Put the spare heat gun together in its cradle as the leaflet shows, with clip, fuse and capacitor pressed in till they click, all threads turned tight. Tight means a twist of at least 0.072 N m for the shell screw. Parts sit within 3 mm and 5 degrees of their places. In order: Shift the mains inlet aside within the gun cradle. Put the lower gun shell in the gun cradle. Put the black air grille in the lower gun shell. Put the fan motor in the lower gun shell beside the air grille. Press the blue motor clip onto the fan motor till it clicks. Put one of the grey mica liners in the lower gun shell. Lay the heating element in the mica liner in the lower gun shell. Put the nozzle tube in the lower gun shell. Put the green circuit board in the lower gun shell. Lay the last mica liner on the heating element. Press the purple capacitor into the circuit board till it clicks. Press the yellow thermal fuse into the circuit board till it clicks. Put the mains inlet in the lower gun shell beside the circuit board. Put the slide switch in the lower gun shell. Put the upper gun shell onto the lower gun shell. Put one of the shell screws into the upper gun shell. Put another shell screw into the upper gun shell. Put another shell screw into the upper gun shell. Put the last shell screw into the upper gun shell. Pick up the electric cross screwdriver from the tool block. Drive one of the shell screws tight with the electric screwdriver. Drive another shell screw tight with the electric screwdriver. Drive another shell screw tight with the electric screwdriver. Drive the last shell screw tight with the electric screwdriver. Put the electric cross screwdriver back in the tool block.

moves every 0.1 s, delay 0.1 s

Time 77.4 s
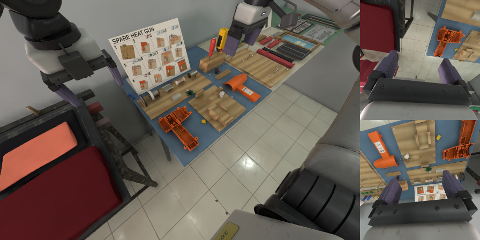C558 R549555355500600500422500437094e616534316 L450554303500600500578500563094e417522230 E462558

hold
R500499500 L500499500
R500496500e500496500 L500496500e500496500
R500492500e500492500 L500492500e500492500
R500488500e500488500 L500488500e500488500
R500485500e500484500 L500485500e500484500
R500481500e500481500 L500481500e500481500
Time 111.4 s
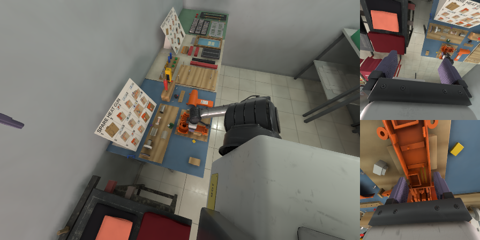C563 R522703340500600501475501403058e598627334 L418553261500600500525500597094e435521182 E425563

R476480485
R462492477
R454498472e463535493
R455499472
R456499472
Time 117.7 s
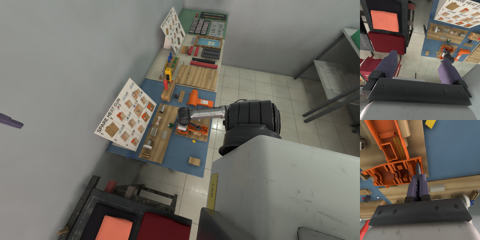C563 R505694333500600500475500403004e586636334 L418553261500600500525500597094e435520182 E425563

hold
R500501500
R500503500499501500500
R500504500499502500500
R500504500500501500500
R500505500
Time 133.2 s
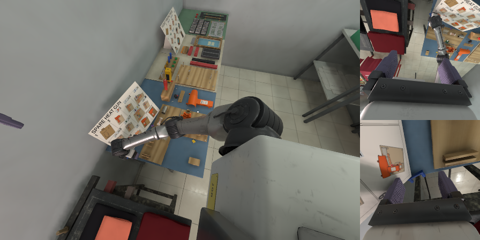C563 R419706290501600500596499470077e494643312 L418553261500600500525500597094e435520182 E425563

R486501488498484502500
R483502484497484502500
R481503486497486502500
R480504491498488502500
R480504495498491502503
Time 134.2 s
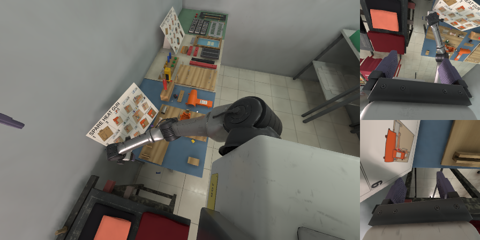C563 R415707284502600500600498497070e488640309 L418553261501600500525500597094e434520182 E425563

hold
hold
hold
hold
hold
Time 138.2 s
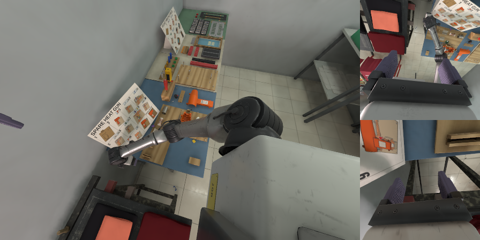C563 R417705278500600499598500481076e492643307 L418553261500600500525500597094e435520182 E425563

R486502501500510500500
R489502502500508500500
R492502501500505500500
R496501501500503500500
hold
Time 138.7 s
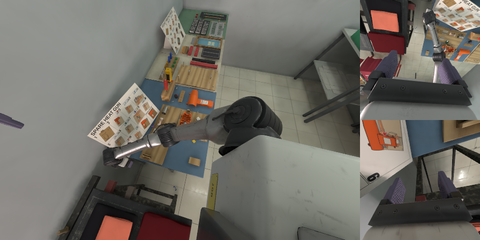C563 R411707278500600500593500464076e486640301 L418553261500600500525500597094e435520182 E425563

R500500500
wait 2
R500500501
R500500503
R501500505
R502500505
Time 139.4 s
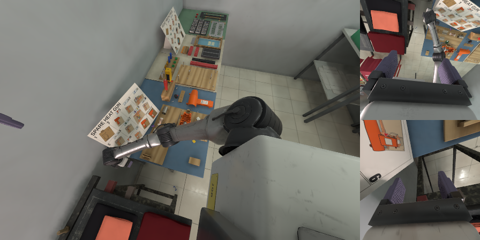C563 R410706278500600500593500463076e486640301 L418553261500600500525500597094e435520182 E425563

R502501505
R502501505
R503500505
R504500505
R504500505
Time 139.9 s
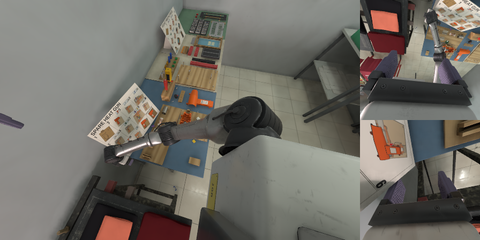C563 R411706281500600500593500463076e488641303 L418553261500600500525500597094e435520182 E425563

R504500505
R503500504
R503501505
R504501505
R504500505
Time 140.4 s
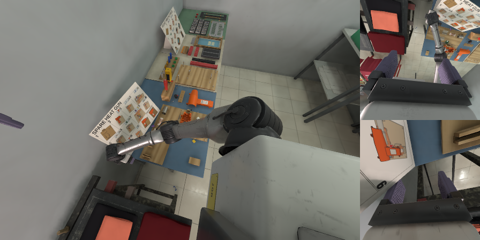C563 R413707283500600500593500463076e490642306 L418553261500600500525500597094e435520182 E425563

R504500504
R504500504
R504500505
R504500505
R504500505
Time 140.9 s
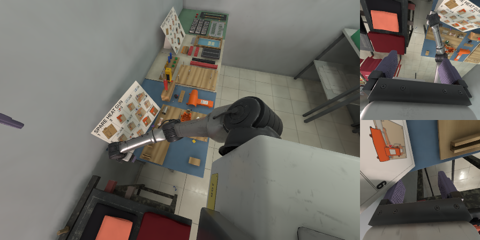C563 R415706286500600500593500463076e492643308 L418553261500600500525500597094e435520182 E425563

R504500505
R503500505
R503500505
R504501505
R504501505
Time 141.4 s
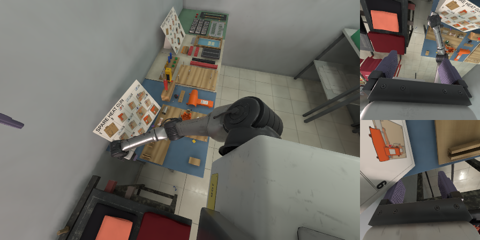C563 R417706288500600500593500463076e494643311 L418553261500600500525500597094e435520182 E425563

R504500504
R504500504
R504500505
R504501505
R503500504
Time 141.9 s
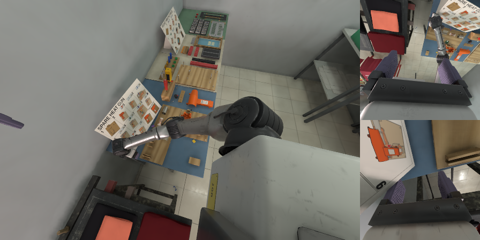C563 R419706291500600500593500463076e496644313 L418553261500600500525500597094e435520182 E425563

hold
hold
hold
R504493493 L501500488
R509487487 L502500475
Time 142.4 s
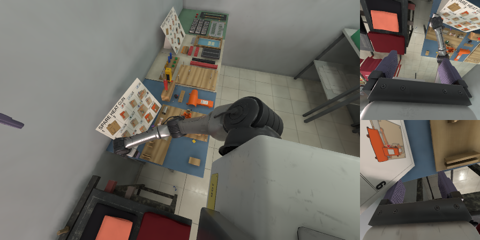C563 R420706291500600500593500463076e497644314 L418553260500600500525500597094e435520182 E425563

R513484484 L503500463
R517483486500500500469 L505500457
R525479491500499500500 L505499453
R535477495500497500500 L504500454e504501455
R543475499500496500500 L504500460e506501461
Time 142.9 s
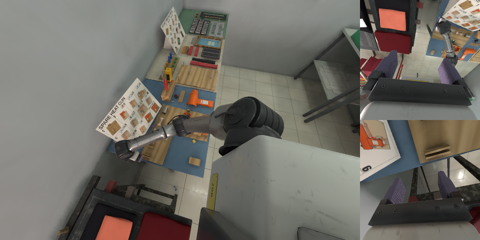C563 R430696285499600500593501464076e504647317 L420553238500600500525500597094e434521162 E425563

R547475502500496499500 L503500467e505502469
R549477505500496499500 L502500477
R551479507500495499500 L502500485
R553483510500495499500e541497523 L502500491
R553487513500496500500 L500499495
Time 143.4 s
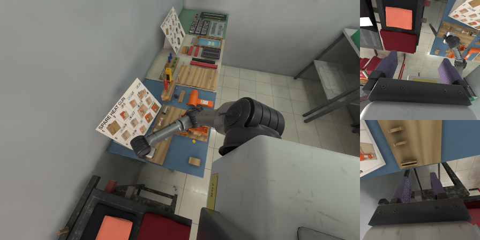C563 R457683287499600500596501472045e523647330 L422553225500600500525500597094e436522146 E425563

R552493516500496500500 L500500498
R552497518500496499500
R553499519500496499500 L500500500
R552500520500496499500
R552500521500496499500
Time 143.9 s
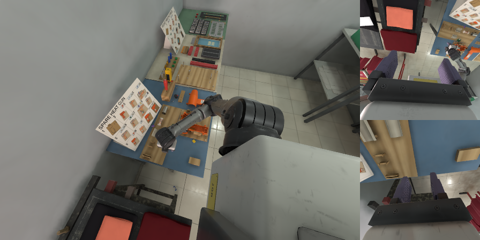C563 R485680296499600500598501479045e548640345 L422553224500600500525500597094e437522145 E425563

R552500521500497500500
R552500520500497500500
R552500520500496500500
R551500520500496500500
R550500520500496499500
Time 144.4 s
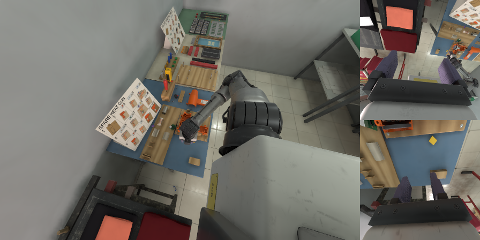C563 R514680308499600501599501486045e570615361 L422553224500600500525500597094e437522145 E425563

R546500518500497499500
R540500515500497500500
R530500511
R520500508499499500500
R512500505
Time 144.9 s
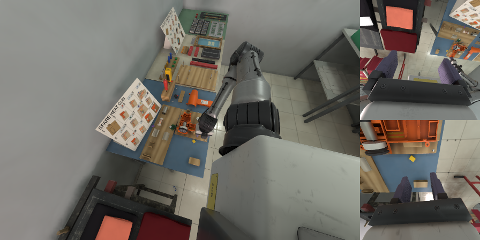C563 R535680316499600500600501491045e572587371 L422553224500600500525500597094e437522145 E425563

R507500503500499499500
hold
R501500500
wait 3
B499500504
B498500510
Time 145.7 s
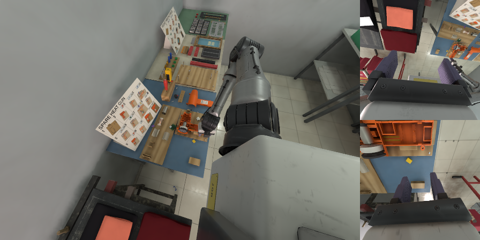C563 R537680317500600500600500492045e570583372 L422553224500600500525500597094e437522145 E425563

B497500518
B497500525
B496500532
B495500539
B494500546
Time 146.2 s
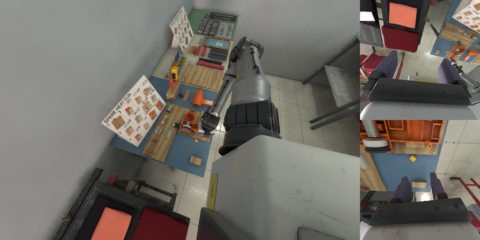C563 R537680317500600500600500492045e570583372 L422553224500600500525500597094e437522145 E425563

B493501552
B492502557
B491502562
B490502567
B489502571
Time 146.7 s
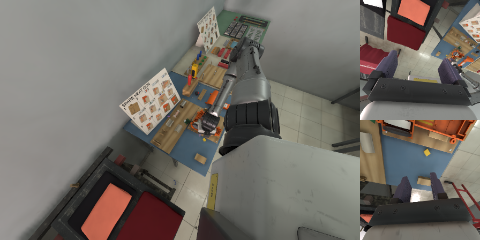C563 R537680317500600500600500492045e570583372 L422553224500600500525500597094e437522145 E425563

B489504575
B489505577
B488505580
B489506581
B489507582
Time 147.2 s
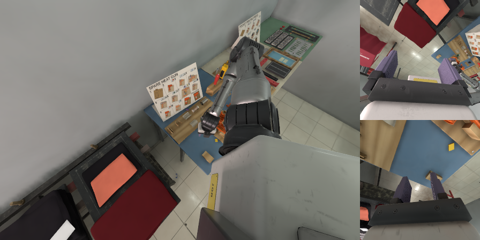C563 R537680317500600500600500492045e570583372 L422553224500600500525500597094e437522145 E425563

B489508583
B490509583
B490509583
B491509581
B492510578
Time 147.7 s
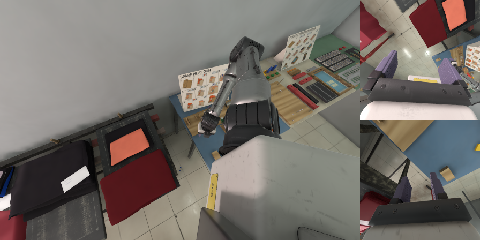C563 R537680317500600500600500492045e570583372 L422553224500600500525500597094e437523145 E425563

B493509575
B494509571
B496509567
B496508563
B496507558
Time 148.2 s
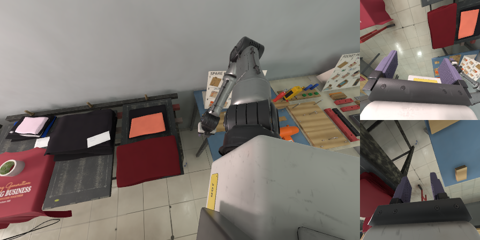C563 R537680317500600500600500492045e570583372 L422553224500600500525500597094e437522145 E425563

B498507552
B499506546
B498505540
B499504533
B500503526
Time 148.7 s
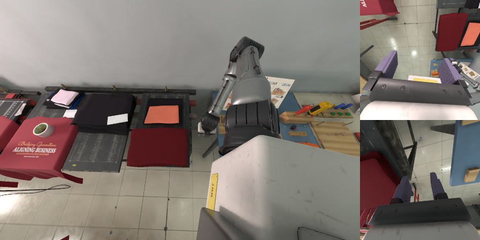C563 R537680317500600500600500492045e570583372 L422553224500600500525500597094e437522145 E425563

B499502519
B499501511
hold
hold
hold
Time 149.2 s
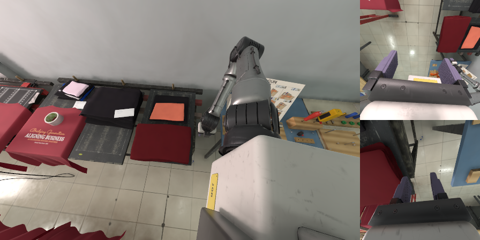C563 R537680317500600500600500492045e570583372 L422553224500600500525500597094e437522145 E425563

hold
hold
E502500
E516499
E541499
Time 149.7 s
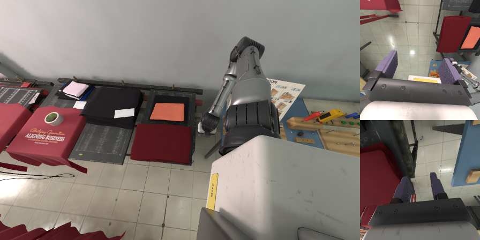C563 R538680317500600500600500492045e571583372 L422553224500600500526500597094e436522145 E425563

E572499
E602499
E627499
E646499
E656499
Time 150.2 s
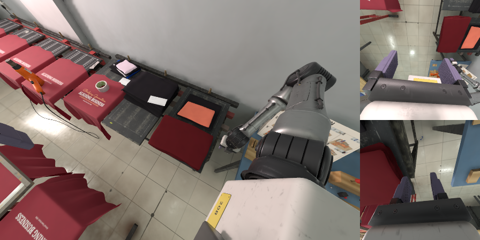C563 R572680291500600500585500447045e626583325 L426553261500600500567500574094e403523184 E453562

E657499
E649499
E631499
E606499
E575499
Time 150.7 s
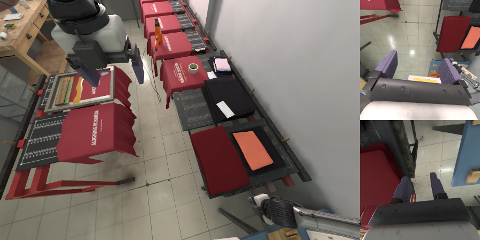C562 R591680222500600500521500402045e653583207 L468553306500600500600500504094e397523269 E498562

hold
hold
hold
hold
hold
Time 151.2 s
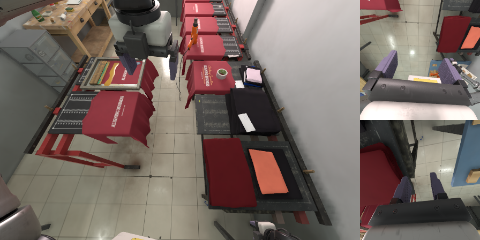C562 R587680204500600500501500400045e644583177 L483553311500600500599500484094e406523289 E510562

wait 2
R497510490
R493520480
R489530471500501500500
R490536469
R492541475
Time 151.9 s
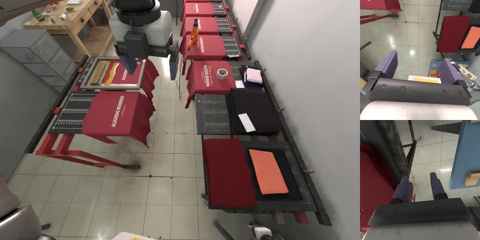C562 R584688197500600500501500400045e642590171 L483553311500600500599500484094e406523289 E510562

R495543485
R497543494
R498543498
R499544500
R499544501
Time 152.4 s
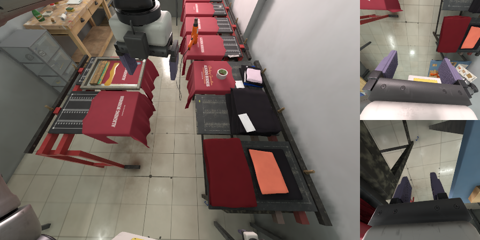C562 R582711189500600500500500400045e632607160 L483553311500600500599500484094e406523289 E510562

R499544500
R499544500
R499543500
R500543500
R499544500
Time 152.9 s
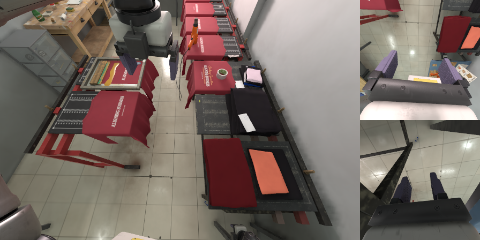C562 R581736189500600500500500400045e620625159 L483553311500600500599500484094e406523289 E510562

R499543500
R499541500500501500500
R499537501500502500500
R499531501500506500500
R499524501500509500500
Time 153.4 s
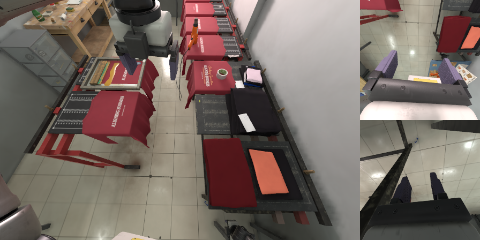C562 R580759189500600500499500400045e606640164 L483553311500600500599500484094e406523289 E510562

R500519500499512500500
R501517501499513499500
R500517502500514499500
R499516502500514500500
R499516501500514500500
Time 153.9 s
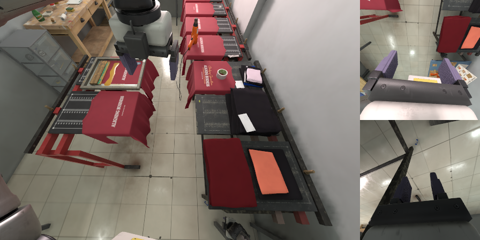C562 R580771190500600500477500403045e596648167 L483553311500600500599500484094e406523289 E510562

R501516502500513500500
R499516502500513500500
R499516502500513500500
R500515502500512500500
R500512501500510499500
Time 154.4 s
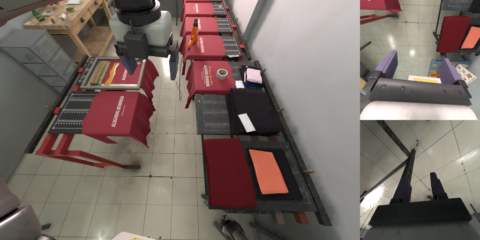C562 R580780191500600500453500412045e587654173 L483553311500600500599500484094e406523289 E510562

R500508501500507499500
R500505500500504500500
R501502501500502500500
hold
hold
